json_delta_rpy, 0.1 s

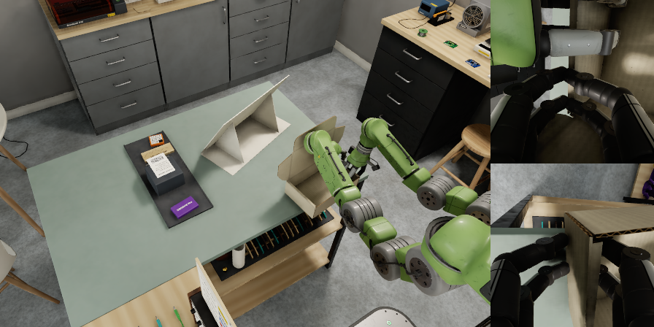R 590 -90 883, -3 25 -97, -12 96 25, 7, tips 18 -11 143, 18 12 144, -18 12 144, -18 -10 142. L 662 -72 943, 9 -62 -78, -10 78 -62, 0, tips 19 -3 143, 18 -12 149, -18 -10 148, -18 0 143. Base. Camera -27 791 2075, 57 -35 -75, -51 -86 1

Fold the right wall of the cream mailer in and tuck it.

{"right": {"position": {"x": 0.8, "y": 0.0, "z": 1.8}, "grip": 0.27, "thumb": {"thumb_x": 0.5, "thumb_y": -7.1, "thumb_z": 1.5}, "index": {"index_x": 0.0, "index_y": 6.3, "index_z": 1.0}, "middle": {"middle_x": 0.0, "middle_y": 5.9, "middle_z": 0.9}, "ring": {"ring_x": 0.0, "ring_y": -7.7, "ring_z": 1.4}}, "left": {"position": {"x": -0.3, "y": 2.5, "z": 14.4}, "rotation": {"roll": 0.1, "pitch": 0.1, "yaw": 0.0}, "thumb": {"thumb_x": 0.3, "thumb_y": 2.9, "thumb_z": 0.5}, "index": {"index_x": 0.0, "index_y": -2.2, "index_z": 0.2}, "middle": {"middle_x": 0.0, "middle_y": -1.9, "middle_z": 0.3}, "ring": {"ring_x": 0.0, "ring_y": 1.8, "ring_z": 0.3}}}
